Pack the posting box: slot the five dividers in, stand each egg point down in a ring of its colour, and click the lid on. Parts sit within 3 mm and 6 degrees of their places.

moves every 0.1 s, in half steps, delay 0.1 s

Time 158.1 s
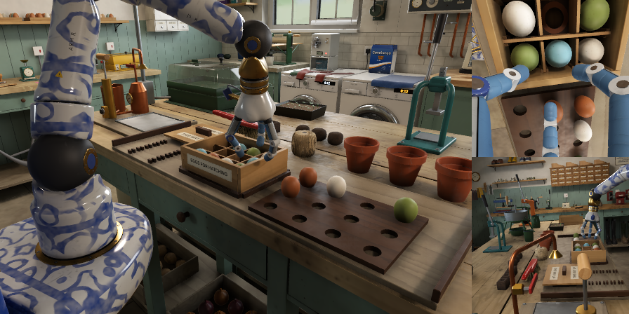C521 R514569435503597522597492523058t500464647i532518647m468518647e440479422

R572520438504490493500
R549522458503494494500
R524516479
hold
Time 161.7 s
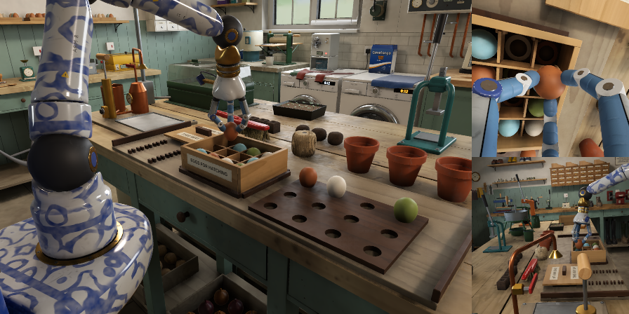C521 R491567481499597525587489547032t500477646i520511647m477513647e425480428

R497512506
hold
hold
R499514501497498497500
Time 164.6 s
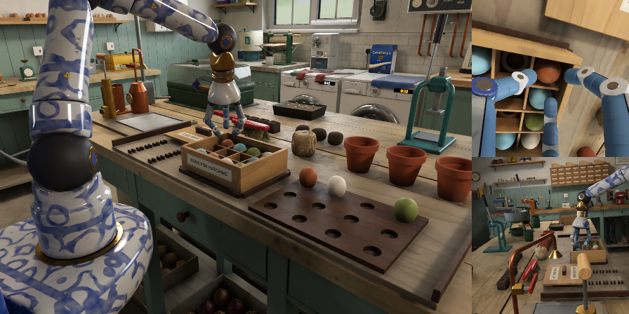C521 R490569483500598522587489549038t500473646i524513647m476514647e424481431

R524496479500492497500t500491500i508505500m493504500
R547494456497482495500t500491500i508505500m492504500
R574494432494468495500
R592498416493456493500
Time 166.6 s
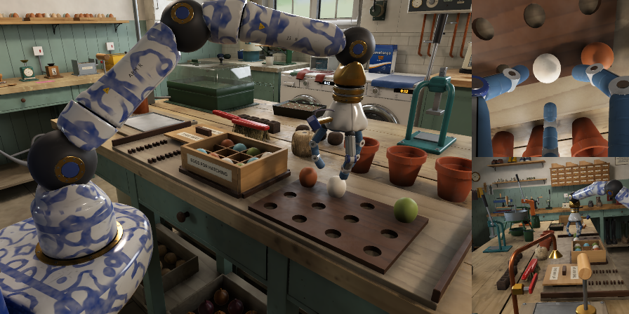C521 R554573425498600505495495600058t500463646i532519647m468518647e476500424

R498516496t500502500i497498500m503499500
R498534493t500504500i496497500m505498500
R497538495i496497500
R497532497t500504500i496497500m504497500
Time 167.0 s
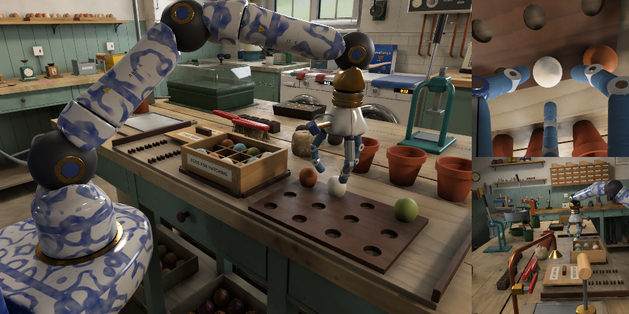C521 R554578424498600505495495600051t500466646i529517647m471517647e476501425

R499518499t500504500i495498500m504497500
Rt500504500i495498500m504497500
Rt500504501i495498500m505497500
Rt500504501i496497500m505497500
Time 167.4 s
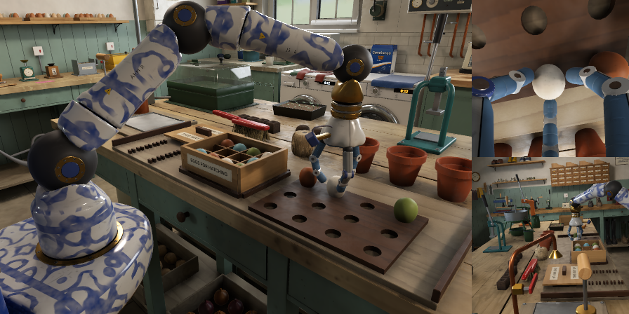C521 R554581424498600505495495600041t500471646i524514647m476514647e476501425

R500500500t500505500i496497500m505497500
Rt500500499i496497500m501500500
Ri498499500
R500500500t500505498i496498498m506496497
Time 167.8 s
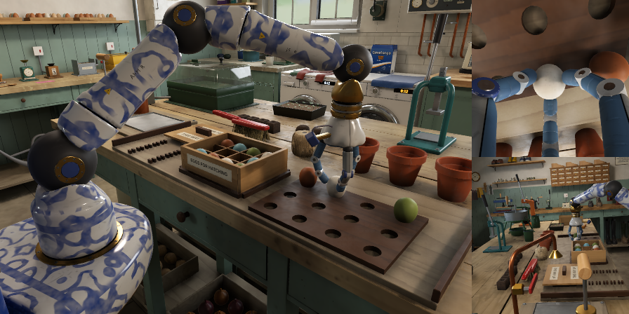C521 R554581424498600505495495600035t500472647i521512647m478513647e476501425

Rt500507499i496498498m507496497
hold
Ri495497498m506496498
hold
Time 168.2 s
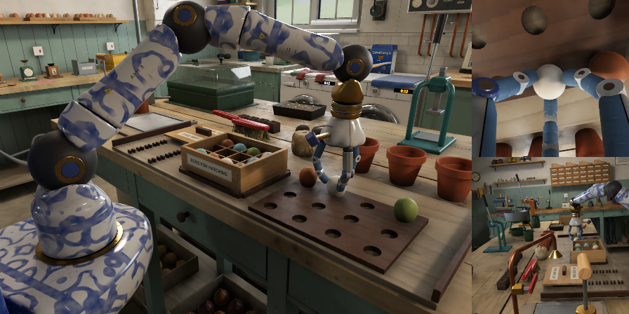C521 R554581424498600505495495600034t500474647i520512647m479513647e476501425

hold
hold
R499472501
R491444508500498500500
R462424528500486500500m505497498
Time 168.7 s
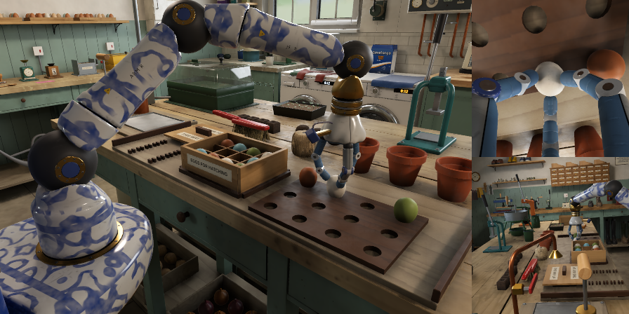C521 R553575424498600505495495600025t500478646i517509645m483510645e475499424

R432422552500474500500t500503499i497498499m504498499
R410436567499470501500t500500501i501501502m499501502e417444512
R436466547499480501500t500502501i499500502m501500502e442466510
R474490520t500503501i498499502m501499502
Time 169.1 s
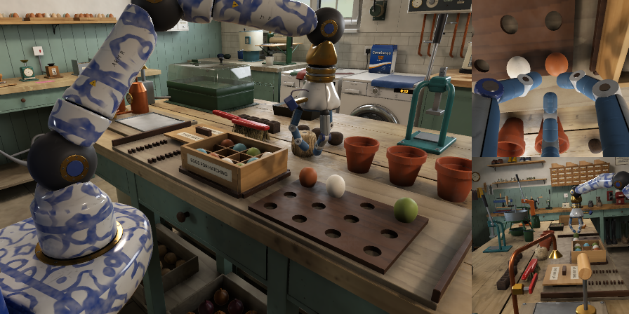C521 R538563435498600504478495597022t500480646i516509646m484509646e461489426

Rt500504500i496498500m504498500
R500500500500500500500t500505500i495497500m505497500
Rt500505500i495497500m505497500
Rt500505500i495497500m504497500
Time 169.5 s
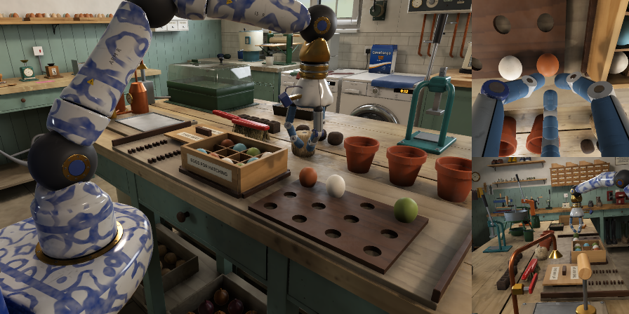C521 R538563435498600504477495597011t500485646i511506647m489506647e460489426

Rt500505500i495497500m505497500
Rt500505500i495497500m505497500
R507502498496500499500t500495500i506503500m494504500
R522508493486498498500t500488500i512507499m488507499
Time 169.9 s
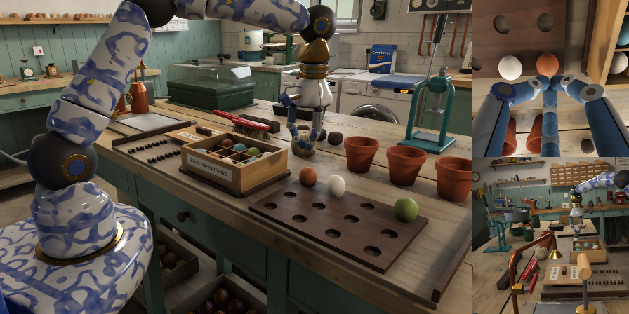C521 R539563435498600503477497597003t500489647i508504647m492504647e460489426

R539516487471498496500t500483500i516510499m484510499
R554524484457496494500t500484500i516509500m485509500
R556526483454496494500
R547522486463496494500
